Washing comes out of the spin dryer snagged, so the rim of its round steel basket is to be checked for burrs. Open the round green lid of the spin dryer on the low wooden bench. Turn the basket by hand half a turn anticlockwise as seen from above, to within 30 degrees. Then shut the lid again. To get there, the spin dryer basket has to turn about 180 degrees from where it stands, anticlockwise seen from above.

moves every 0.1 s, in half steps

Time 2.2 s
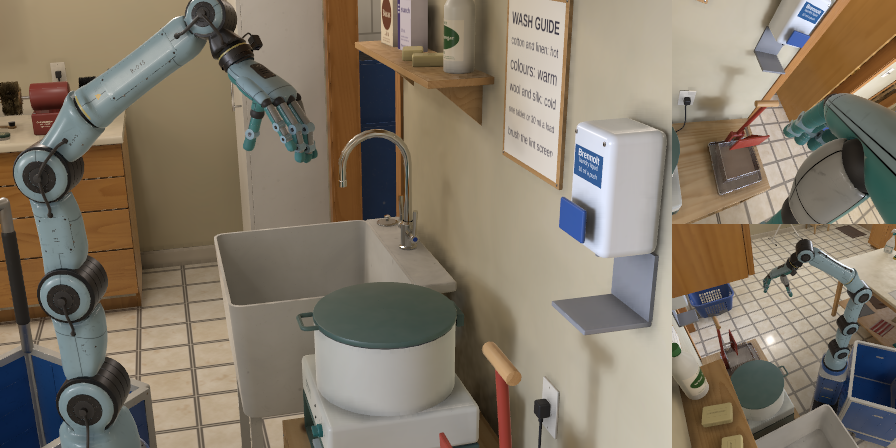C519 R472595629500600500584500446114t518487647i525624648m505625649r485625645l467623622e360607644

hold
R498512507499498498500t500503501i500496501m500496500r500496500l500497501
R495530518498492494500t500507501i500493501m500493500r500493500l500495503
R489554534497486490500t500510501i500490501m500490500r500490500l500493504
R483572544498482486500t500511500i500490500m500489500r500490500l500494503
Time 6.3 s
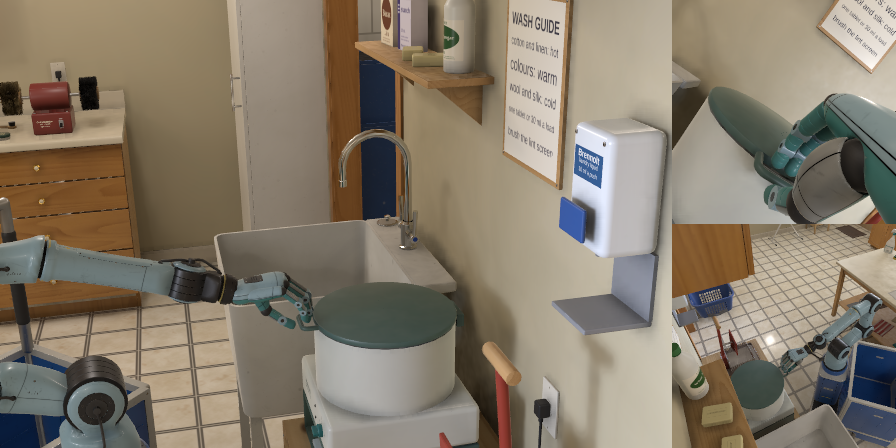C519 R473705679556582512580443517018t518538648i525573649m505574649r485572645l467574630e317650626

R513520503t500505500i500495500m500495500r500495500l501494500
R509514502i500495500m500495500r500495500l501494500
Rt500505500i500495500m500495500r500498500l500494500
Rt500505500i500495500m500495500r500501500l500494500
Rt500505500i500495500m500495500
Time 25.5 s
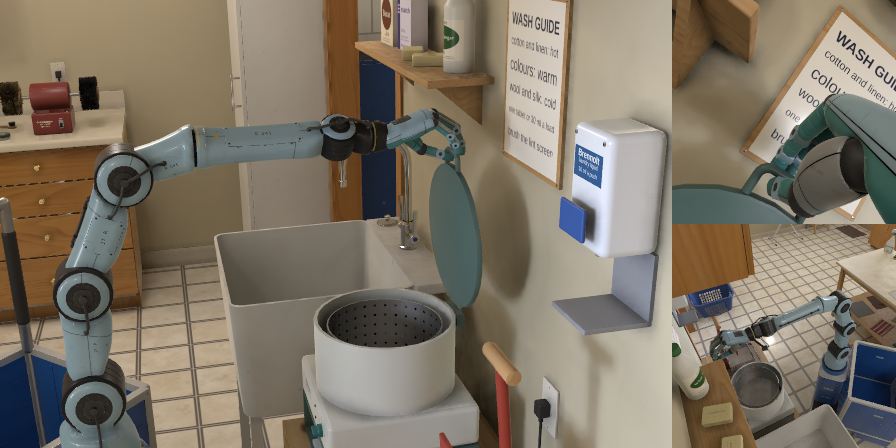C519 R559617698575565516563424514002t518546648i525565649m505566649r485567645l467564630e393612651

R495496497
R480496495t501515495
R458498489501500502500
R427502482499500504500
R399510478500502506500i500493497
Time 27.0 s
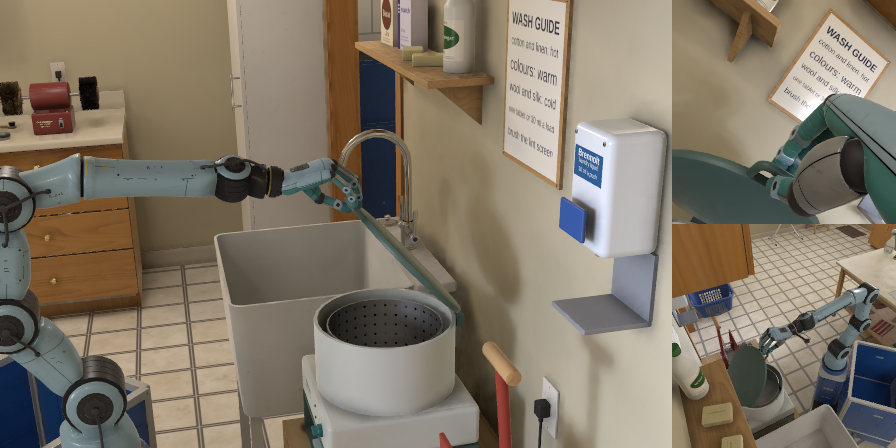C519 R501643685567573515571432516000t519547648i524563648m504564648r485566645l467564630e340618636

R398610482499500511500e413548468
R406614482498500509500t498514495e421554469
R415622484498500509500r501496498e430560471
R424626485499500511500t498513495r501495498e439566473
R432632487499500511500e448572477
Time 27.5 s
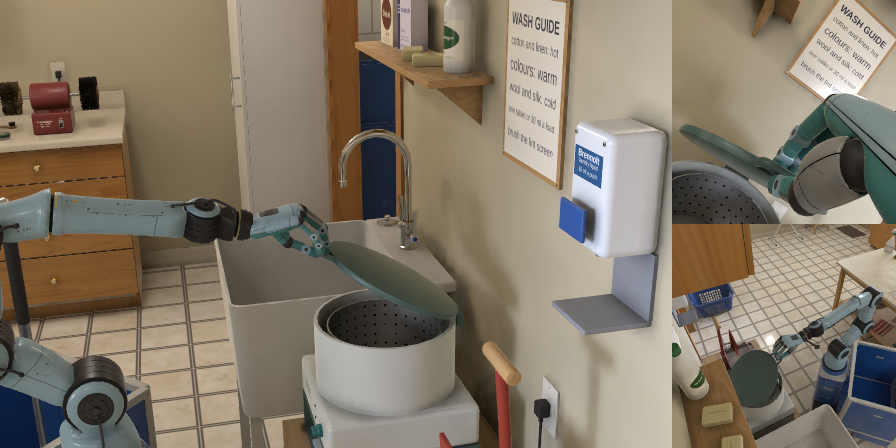C519 R484668681563577514575436516000t518548647i524564648m504564648r486567645l467564630e324632630

R441636489499500511500t498512496
R450640491499500511500
R461640492499500511500
R471628493498500509500i500494498r500494497l500499500
R480610495498502507500t500509497i500493498
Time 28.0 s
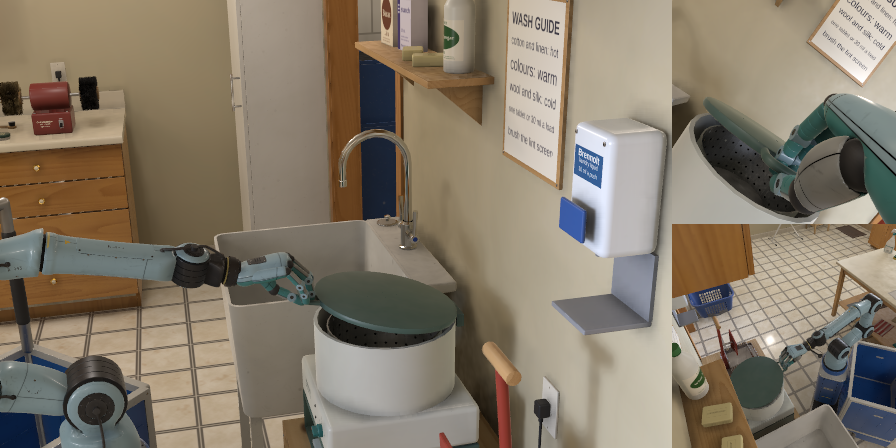C519 R475695679558580513578440518000t517551647i525564648m505563648r486567645l466564630e318649627

R489586497500502506500
R493562498l502499499
R496540499501500504500
R496526499
R498518499
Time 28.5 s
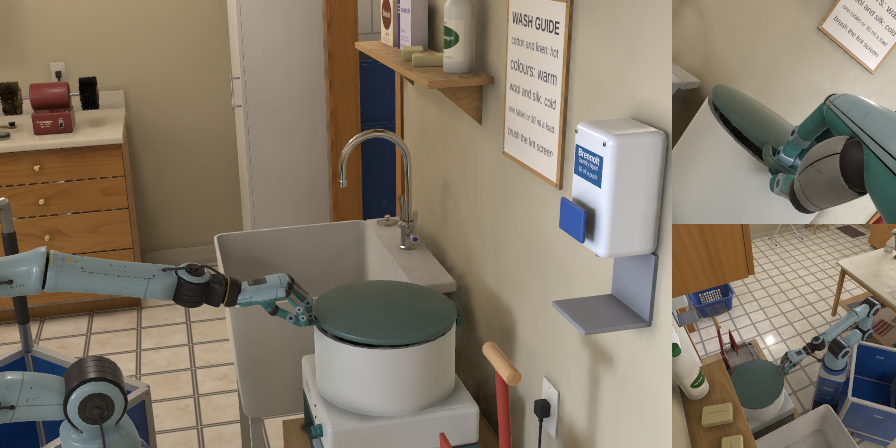C519 R475706679557582513580442518000t517551647i525563648m505563648r485567644l466563630e318658627

R498518499l503499500
R498516499501502502500t500505498i500497499m500499500r500497499l501500500
R498514499t499500500i500500501m500501500r500500501l500501500
R498512499t500499500i500501500r500501500
Rt500499500l500502500
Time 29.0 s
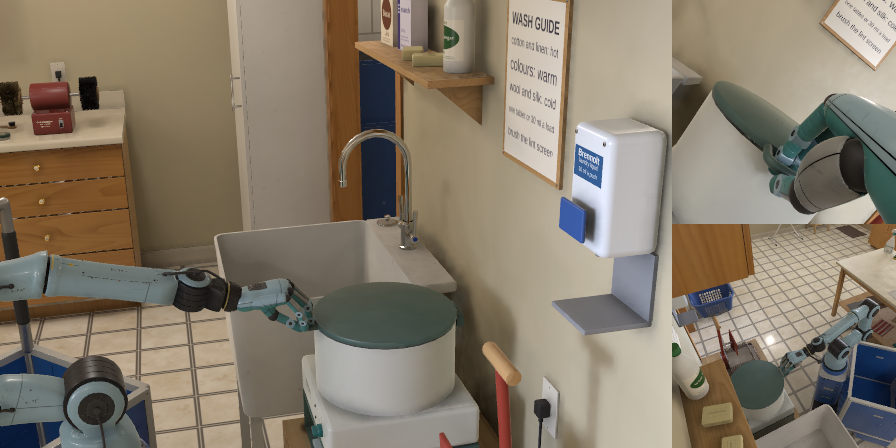C519 R474709679556582512580443517000t516549647i525565649m505564648r485568645l466564630e318660627

Rt500499500i500501499m500501500r500501499
Rt500499500m500502500r500501500l500502500
Rt500495500i500505500m500506500r500505500l500505500
Rt501490501i500510500m500509501r500510500l501509500
Rt501490501m500508501r500508500l501510500
Rt501492501i500505501m500508502r499509500l500510500
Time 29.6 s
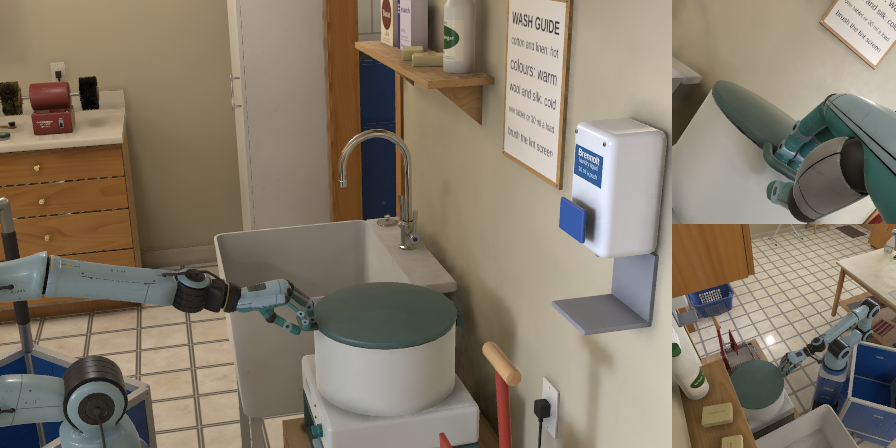C519 R474709679556582512580443517014t517541648i525574649m505571648r486576644l466573630e318660627

Rm500506501r499507500l501506500
Rm500506502r499506501l501502500
R500500500m500506502
R500496500m500506503
R496492499m500507503r499500501
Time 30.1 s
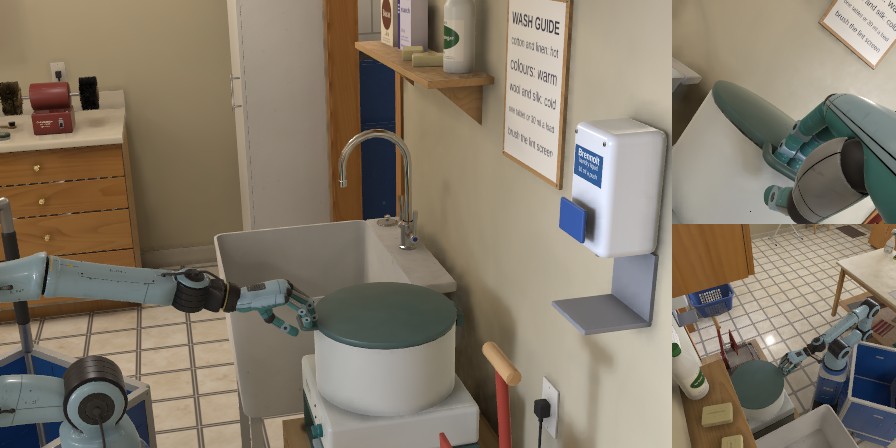C519 R474709679556582512580443517020t518537648i525575650m505574649r485582645l467578630e317660627

R491484498t500499500i500501500m500507502l500501500
R482472496t500495500i500504500m500510501r500503500l500505500
R476458494t500492500i500507500m500509499r501505500l500508500
R467434494m500503499r501503500
R465416493m500499499r500499500e469412484
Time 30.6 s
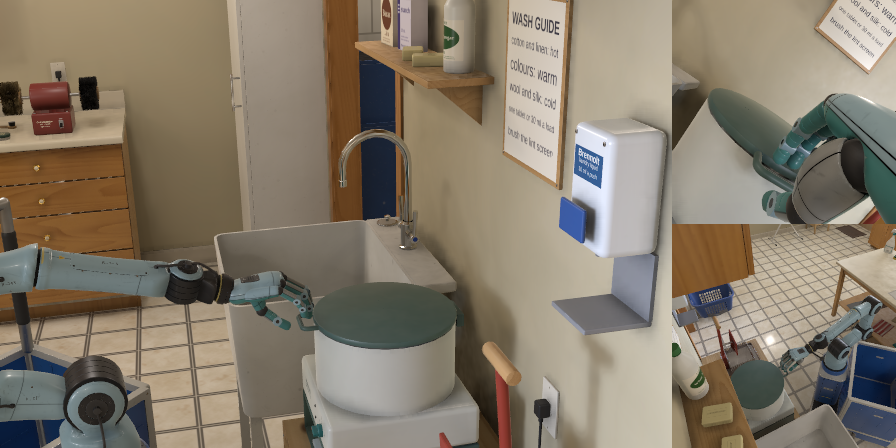C519 R470702678556582512580443517035t517530648i525581650m505586650r485586645l467584630e314654625

R467400494e473400484
R474396495e478400487
R482408496m500499500
R489424499
R496454499
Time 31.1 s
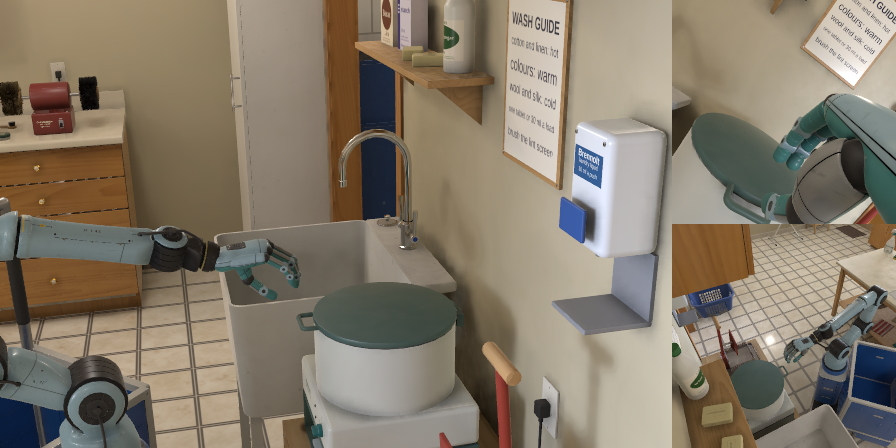C519 R465683677556582512580442517036t517529648i525582650m505583649r485584645l467585630e309637622

R498476501
hold
hold
hold
hold
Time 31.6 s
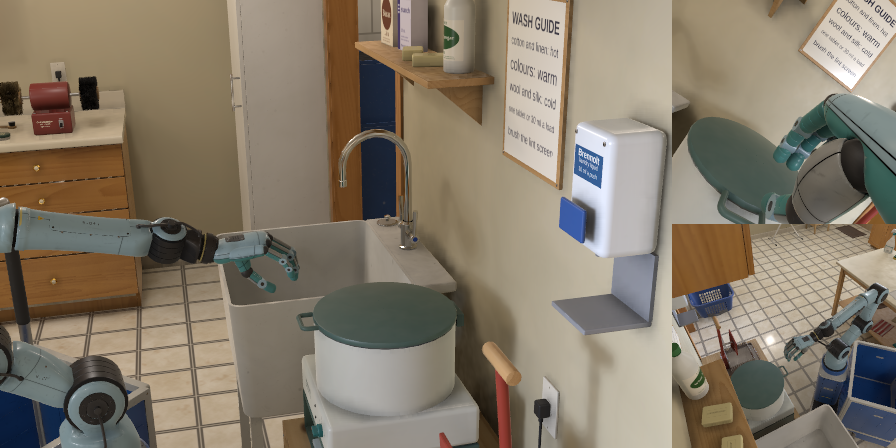C519 R465680677556582512580443517036t517529648i525582650m505583649r485584645l467585630e309635622

hold
hold
hold
hold
hold
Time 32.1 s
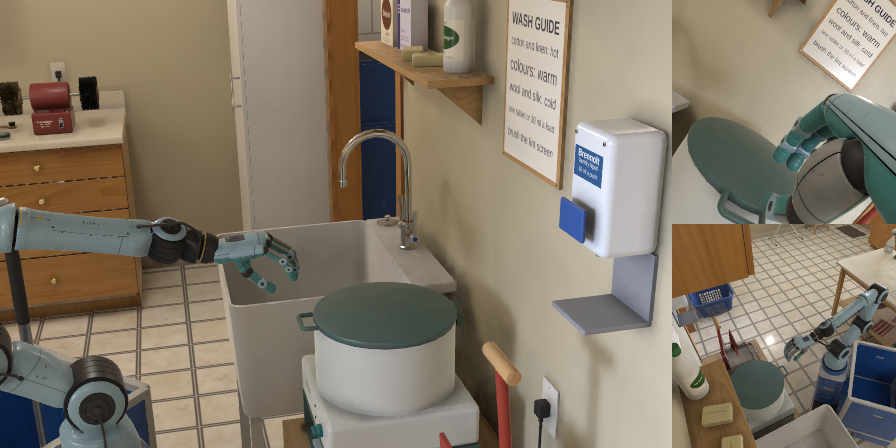C519 R465680677556582512580443517036t517529648i525582650m505583649r485584645l467585630e309635622

done
